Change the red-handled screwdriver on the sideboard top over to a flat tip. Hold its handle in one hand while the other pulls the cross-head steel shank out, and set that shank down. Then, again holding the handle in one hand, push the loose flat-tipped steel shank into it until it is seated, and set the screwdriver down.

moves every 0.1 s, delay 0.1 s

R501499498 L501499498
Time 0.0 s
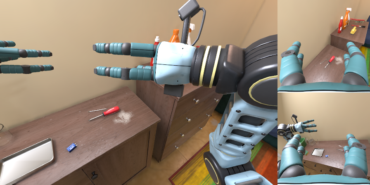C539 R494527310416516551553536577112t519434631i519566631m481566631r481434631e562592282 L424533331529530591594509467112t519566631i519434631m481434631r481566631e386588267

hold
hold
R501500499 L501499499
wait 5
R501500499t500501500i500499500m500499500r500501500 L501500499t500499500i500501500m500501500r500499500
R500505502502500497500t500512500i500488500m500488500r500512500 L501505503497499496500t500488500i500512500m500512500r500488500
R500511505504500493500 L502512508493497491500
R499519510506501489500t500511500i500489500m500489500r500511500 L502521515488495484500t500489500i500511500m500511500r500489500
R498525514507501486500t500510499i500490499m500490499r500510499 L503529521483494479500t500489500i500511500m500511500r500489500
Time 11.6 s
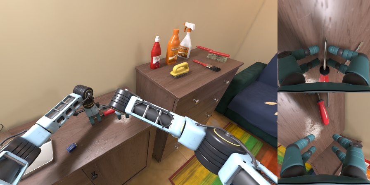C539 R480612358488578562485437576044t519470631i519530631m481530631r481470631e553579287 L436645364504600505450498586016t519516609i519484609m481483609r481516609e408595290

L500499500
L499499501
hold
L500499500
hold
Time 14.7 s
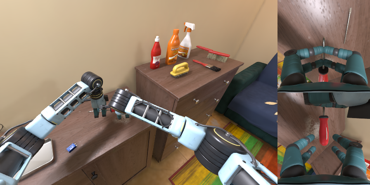C539 R480612358488578562485437576044t519470631i519530631m481530631r481470631e553579287 L450626362498600509481491598000t519506607i519494607m481494607r481505607e410590295

R499505504
R498512509
R497518514 Lr500485484
R497521516
R497519514
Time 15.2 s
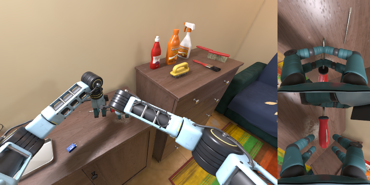C539 R479615361488578562485437576044t519470631i519530631m481530631r481470631e550579287 L450626362498600509481491598000t519506607i519494607m481494607r481505607e410590295

R498515511
R499509506
hold
hold
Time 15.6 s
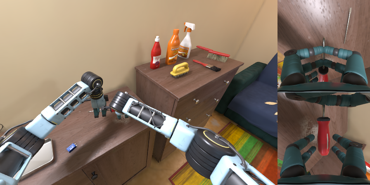C539 R478621365488578562485437576044t519470631i519530631m481530631r481470631e546580286 L450626362498600509481491598000t519506607i519494607m481494607r481505607e410590295

hold
hold
Rt500505500i500495500m500495500r500505500
hold
Ri500495500m500495500r500505500
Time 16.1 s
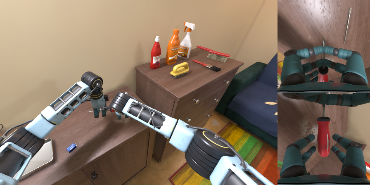C539 R478621365488578562485437576040t519472631i519528631m481528631r481472631e546580286 L450626362498600509481491598000t519506607i519494607m481494607r481505607e410590295

Rt500504500i500495500m500495500r500505500
Rt500504500i500495500m500495500r500505500
Rt500504500i500495500m500495500r500505500
Rt500504500i500495500m500495500r500505500
Rt500504500i500499500m500499500r500501500
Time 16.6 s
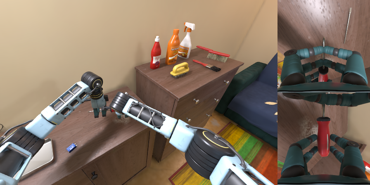C539 R478621366488578562485437576030t519477631i519523631m481523631r481477631e546580286 L450626362498600509481491598000t519506607i519494607m481494607r481505607e410590295

Rt500505498i500491497m500491497r500509497
Rt500516494i500475489m500475489r500525489
Rt500525488i500461478m500461478r500538478
Rt500527487i500459475m500459475r500541475
L498499498
L494499498t500490493i500515487r500485483e499503498
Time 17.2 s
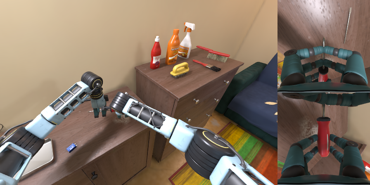C539 R478621366488578562485437576023t519481630i519520631m481520630r481480630e546580286 L450626362498600509481491598000t519506607i519494607m481494607r481505607e410590295

Rr500539476 L487499496
L478499495
L474499494
L475499494
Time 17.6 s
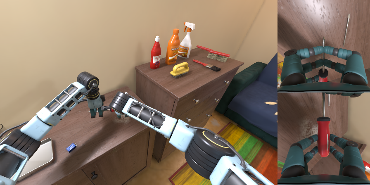C539 R478621365488578562485437576023t519481630i519520631m481520630r481481630e546580286 L445625361498600509481491598000t519506608i519494607m481494607r481505607e408590293

L481499494
hold
L496499498
hold
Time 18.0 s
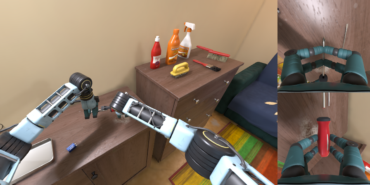C539 R478621366488578562485437576023t519481630i519520630m481520630r481481630e546580286 L439625359498600509481491598000t519506608i519494607m481494607r481505607e403589290

hold
hold
L501509497501500500500
L502520496502500500500
L503533495503499501500
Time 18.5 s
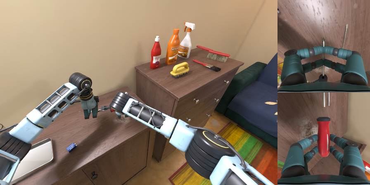C539 R478621366488578562485437576023t519481630i519520630m481520630r481481630e546580286 L439626359498600509481491598000t519506608i519494607m481494607r481505607e403589290

L504540494504499501500
L503539495
L502534496503500500500
L501526497
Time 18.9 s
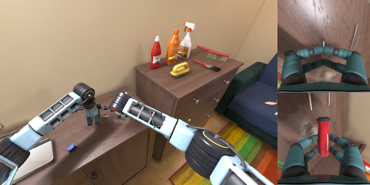C539 R478621366488578562485437576023t519481630i519520631m481520630r481481630e546580286 L440638358497599512480488597000t519506608i519494607m481494607r481505607e402593286

L501520498
L501511498
hold
hold
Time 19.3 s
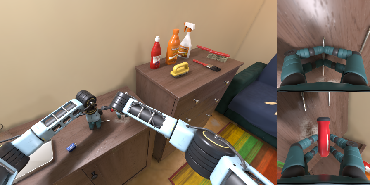C539 R478621366488578562485437576023t519481630i519520631m481520630r481481630e546580286 L440646358498599513480486597000t519506608i519494607m481494607r481505607e402595284

hold
L501501499500500500500t500495497i500509494m500508494r500491492
Lt500500501i500500501m500500499r500500499
Lt500502500i500498500m500498500r500502500
Lt500505500i500495500m500496500r500504500
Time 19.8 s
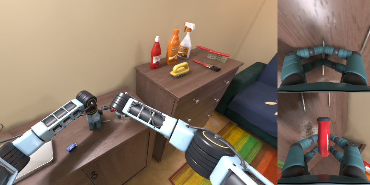C539 R478621366488578562485437576023t519481630i519520631m481520630r481481630e546580286 L440646358497599514481486597000t519506608i519494607m481494608r481506607e402595285

Lt500509500i500491500m500491500r500509500
Lt500510501i500490501m500490501r500511501
Lt500507501i500490502m500489502
L500500498t500502501i500491503m500490503r500504501
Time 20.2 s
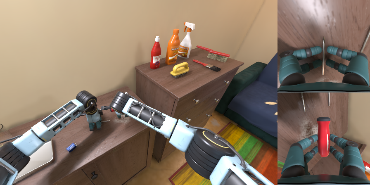C539 R478621366488578562485437576023t519481630i519520631m481520630r481481630e546580286 L440646358497599514481486597009t519514608i519488606m481488606r481513608e402595285

L500495499t500500501i500492504m500492504
L500485499m500493504r500499501
L496477509498500500500i500495504m500495504
L488474525496499499500i500501501m500501501
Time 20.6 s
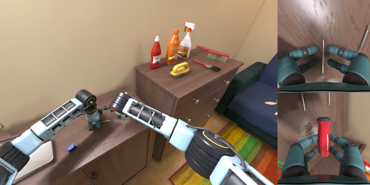C539 R478621366488578562485437576023t519481630i519520630m481520630r481481630e546580286 L440645358497599514481486597020t519516609i519480609m481480609r481517608e402594285

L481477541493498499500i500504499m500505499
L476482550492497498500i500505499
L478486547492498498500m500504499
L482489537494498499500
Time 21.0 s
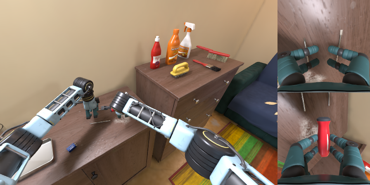C539 R478621366488578562485437576023t519481630i519520630m481520630r481481630e546580286 L433637372499600505478495597018t519516609i519482609m481482609r481516609e409590294

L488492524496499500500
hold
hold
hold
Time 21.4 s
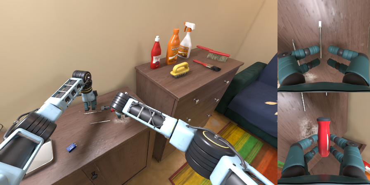C539 R478621365488578562485437576023t519481630i519520631m481520630r481481630e546580286 L429635379501600499477501597016t519516609i519484609m481484609r481516609e419582303

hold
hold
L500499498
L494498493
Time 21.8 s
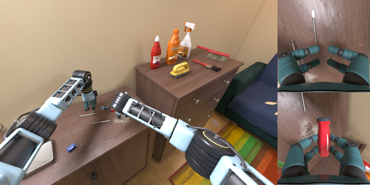C539 R478621365488578562485437576023t519481630i519520630m481520630r481481630e546580286 L429635380500600500477500597016t519516609i519484609m481484609r481516609e419582304

L487498486
L479499480500499500500
L474499476
L476499477500499500500
